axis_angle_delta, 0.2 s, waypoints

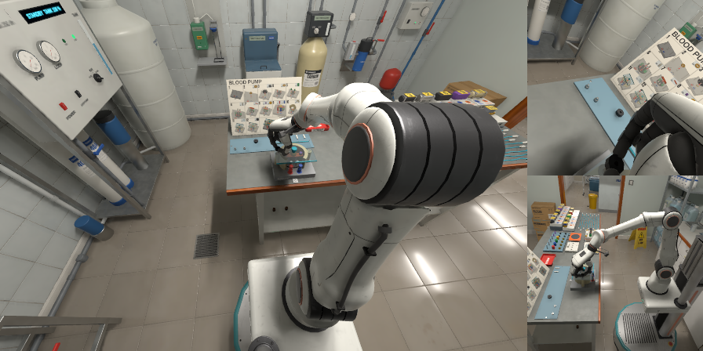R 614 12 120, 0 0 -100, 89 46 0, 7, tips 26 46 154, 25 85 156, 9 64 89, -14 61 80, -31 60 72. Base. Camera 17 148 671, 63 -7 -77, -11 -99 0

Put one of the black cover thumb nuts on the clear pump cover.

position: 0.1 -0.1 -0.5; gripper: 0.0; thumb: 0.2 1.3 -0.5; index: 0.3 -1.3 -0.6; middle: 0.0 0.0 0.0; ring: 0.0 0.0 0.0; little: 0.1 0.0 0.0
base: 0.0 0.0 0.0
